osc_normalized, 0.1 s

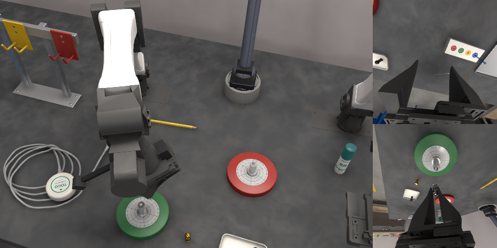R 439 -147 112, -16 30 -94, -83 -55 -4, 13. L 397 295 111, -3 -3 -100, 0 100 -3, 75. Camera 814 34 827, -62 -15 -77, -22 97 -2

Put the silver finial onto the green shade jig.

[0.004, -0.018, -0.012, -0.001, 0.004, -0.011, 0.73, 0.000, 0.000, 0.000, 0.000, 0.000, 0.000, -1.00]
